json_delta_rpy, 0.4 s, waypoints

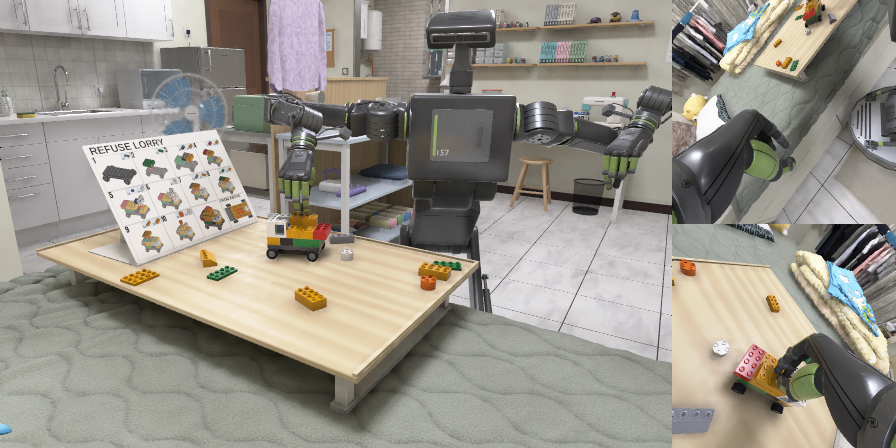R 364 -395 227, 0 -1 -100, 100 -7 0, 0, tips 15 42 122, 23 54 124, 6 53 124, -10 41 65, -21 39 58. L 234 358 275, -1 0 -100, -64 77 0, 6, tips 15 -32 125, 16 -62 125, 6 -43 75, -10 -40 66, -22 -39 60. Base. Camera 1476 -191 529, -95 -11 -29, -11 99 0

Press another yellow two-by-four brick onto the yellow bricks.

{"right": {"position": {"x": -1.0, "y": 1.4, "z": -11.8}, "rotation": {"roll": 0.0, "pitch": -0.1, "yaw": 0.1}, "grip": 0.06, "thumb": {"thumb_x": -0.6, "thumb_y": -5.4, "thumb_z": 2.5}, "index": {"index_x": 0.7, "index_y": 3.1, "index_z": 1.0}, "middle": {"middle_x": 0.1, "middle_y": 4.0, "middle_z": 1.7}, "ring": {"ring_x": -0.1, "ring_y": 0.1, "ring_z": 1.1}, "little": {"little_x": 0.6, "little_y": 0.0, "little_z": 0.9}}, "left": {"position": {"x": -0.2, "y": 0.6, "z": -0.2}, "thumb": {"thumb_x": -0.2, "thumb_y": -0.4, "thumb_z": 0.0}, "index": {"index_x": -0.1, "index_y": -1.0, "index_z": 0.1}, "middle": {"middle_x": 0.0, "middle_y": 0.1, "middle_z": 0.0}, "ring": {"ring_x": 0.1, "ring_y": 0.0, "ring_z": -0.4}, "little": {"little_x": 0.2, "little_y": 0.0, "little_z": 0.1}}}
